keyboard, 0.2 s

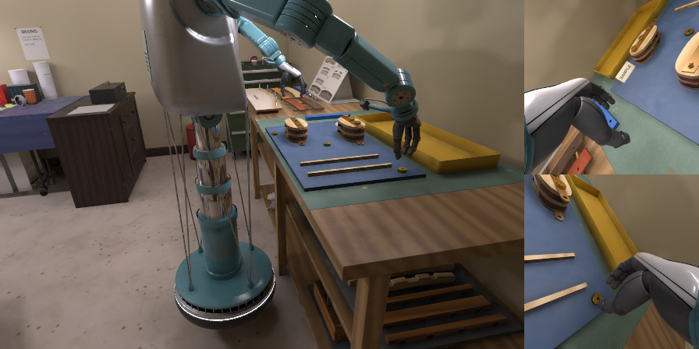R 385 335 849, 0 100 0, 76 0 65, 32, tips 15 23 124, 21 70 125, 4 70 125. L 125 265 1445, 0 100 0, -98 0 18, 63, tips 15 -7 124, 22 -86 126, 4 -85 126. Base. Camera 1266, -2 41 91, 100 5 0

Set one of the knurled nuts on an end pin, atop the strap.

R> d2 f6 s3 e1
